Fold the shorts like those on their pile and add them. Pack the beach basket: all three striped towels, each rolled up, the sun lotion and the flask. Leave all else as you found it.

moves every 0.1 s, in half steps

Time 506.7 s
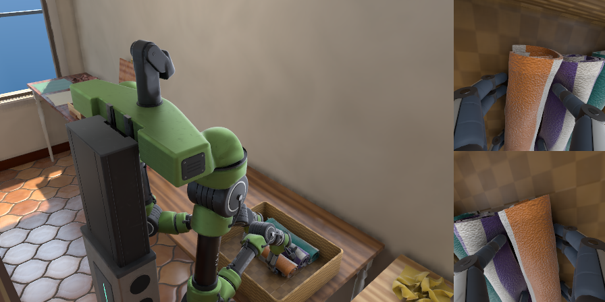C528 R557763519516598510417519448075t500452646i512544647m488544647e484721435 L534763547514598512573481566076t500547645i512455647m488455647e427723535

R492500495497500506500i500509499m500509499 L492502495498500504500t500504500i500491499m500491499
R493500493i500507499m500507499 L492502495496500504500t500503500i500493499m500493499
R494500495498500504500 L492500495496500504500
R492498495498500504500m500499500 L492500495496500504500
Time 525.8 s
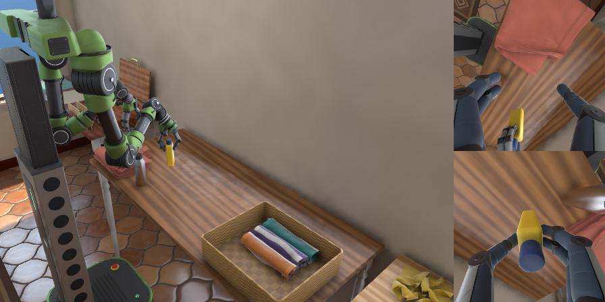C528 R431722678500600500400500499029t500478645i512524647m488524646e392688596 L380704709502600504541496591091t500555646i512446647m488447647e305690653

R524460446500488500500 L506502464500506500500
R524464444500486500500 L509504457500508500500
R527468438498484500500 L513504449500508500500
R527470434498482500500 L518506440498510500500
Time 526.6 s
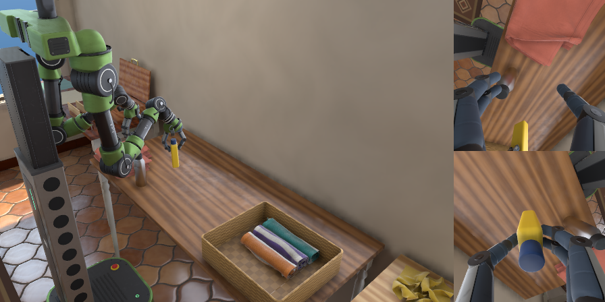C528 R440711658500600500402500480029t500478645i512524647m488524646e390690583 L385706691501600502549498587091t500555646i512446647m488447647e302690655

R515486453500486500500 L521516434498508500500
R510490461500488500500 L519518438498508500500
R508492465500490500500 L518522440498508500500
R507494469500490500500 L518526442498508500500
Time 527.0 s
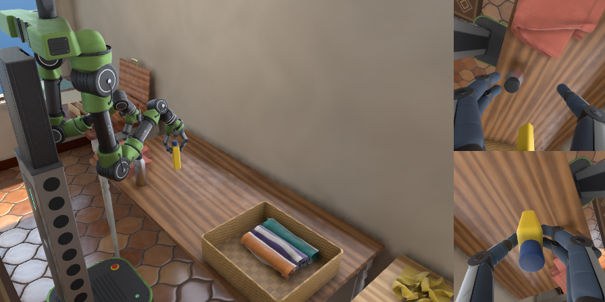C528 R443709651500600500404500473029t500478645i512524647m488524646e388691578 L389709681501600502553498585091t500555646i512446647m488447647e301690657

R507492471500490498500 L518530442498508500500
R505494474500490498500 L518534442498508502500
R502494478500492500500 L518536444498508502500
R500496484500494500500 L515532451
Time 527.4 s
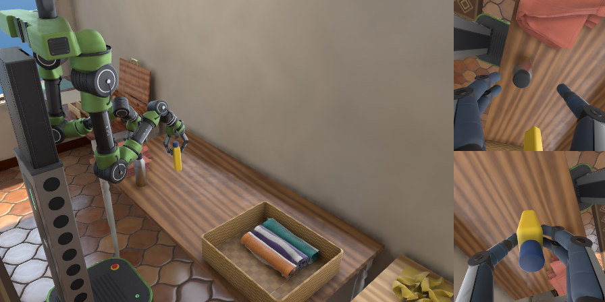C528 R444709647500600500405500468029t500478645i512524647m488524646e386691575 L392715671500600501557499582091t500555646i512446647m488447647e302690659

R499496488500494500500 L510526461498506500500
L507516477
hold
hold
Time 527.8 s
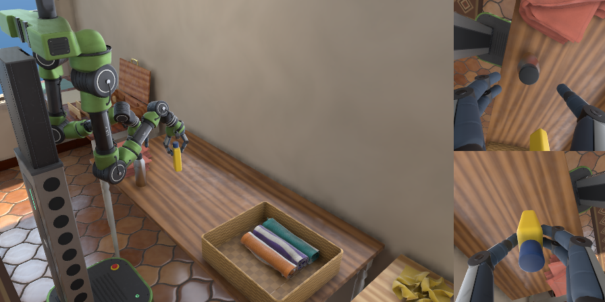C528 R444708645500600500406500466029t500478645i512524647m488524646e386691574 L394718667500600500559500581091t500555646i512446647m488447647e302690660

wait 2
Rt500508498m500492498
L496500498
L496508500
L494518501
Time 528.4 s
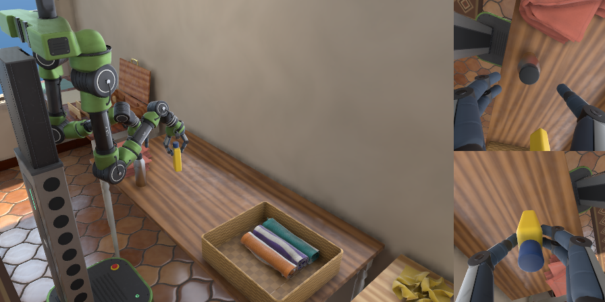C528 R444709645500600500406500466029t500478645i512524647m488524646e386691574 L394718667500600500559500581091t500555646i512446647m488447647e302690660

L492532501
L492542501
L492550501
L496554502
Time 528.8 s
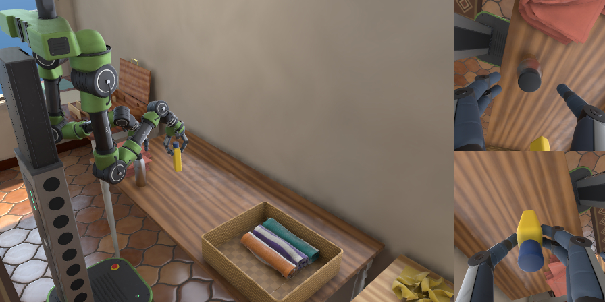C528 R444708645500600500406500466029t500478645i512524647m488524646e386691574 L393724667500600500559500581091t500555646i512446647m488447647e299690660

L496554500
L498554498
L498554498
L498552498
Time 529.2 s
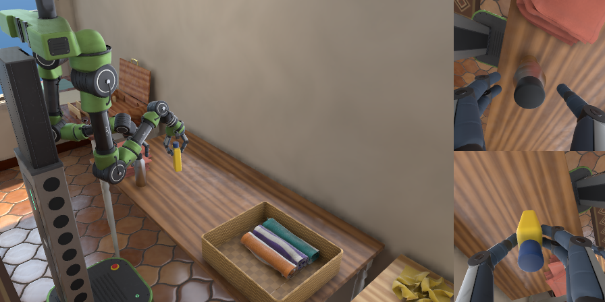C528 R444708645500600500406500466029t500478645i512524647m488524646e386691574 L393732667500600500559500581091t500555646i512446647m488447647e297689660

L498546500
L498536500
L498522500
hold
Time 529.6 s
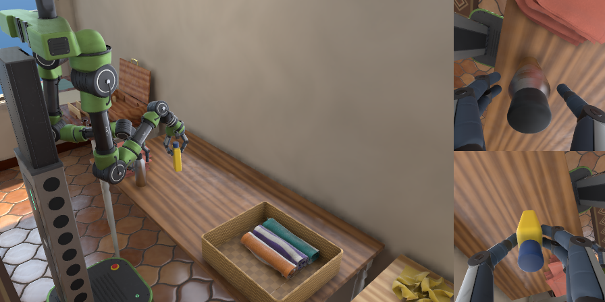C528 R444708645500600500406500466029t500478645i512524647m488524646e386691574 L393740667500600500559500581091t500555646i512446647m488447647e297689660

hold
hold
hold
Lt500495500i500504500m500505500
hold
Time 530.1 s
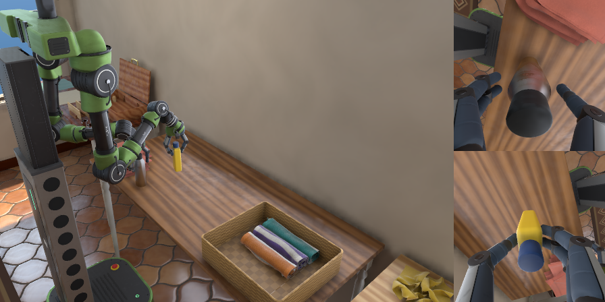C528 R444708645500600500406500466029t500478645i512524647m488524646e386691574 L393741667500600500559500581087t500552646i512448647m488449646e296689660

Lt500495500i500504500m500505500
Lt500495500i500504500m500505500
Lt500495500i500504500m500505500
Lt500495500i500504500m500505500
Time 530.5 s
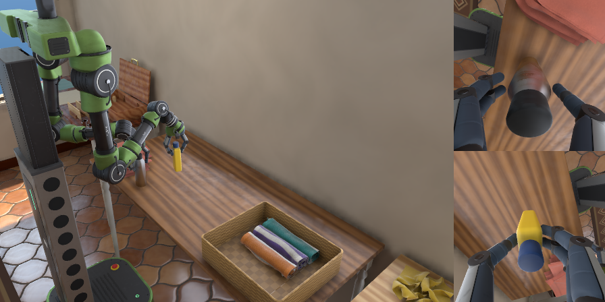C528 R444708645500600500406500466029t500478645i512524647m488524646e386691574 L393741667500600500559500581076t500546646i512452647m488455646e296689660

Lt500495500i500505500m500505500
Lt500495500i500505500m500505500
Lt500495500i500505500m500505500
Lt500495500i500505500m500505500
